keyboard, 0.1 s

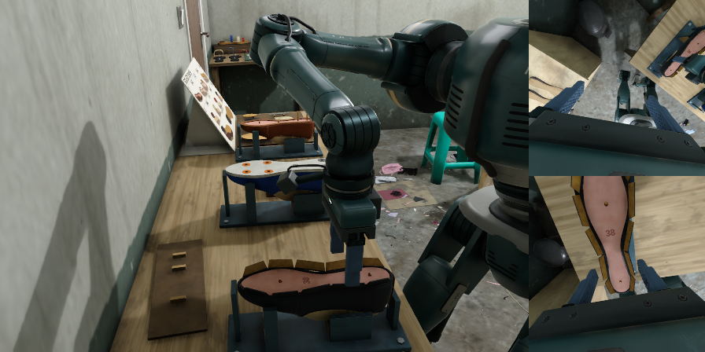R 103 394 519, 0 100 0, -11 0 99, 70. L 282 137 305, 0 100 0, -44 0 90, 110. Base. Camera 541, -2 43 90, 100 5 0

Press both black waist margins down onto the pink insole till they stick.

R> f5
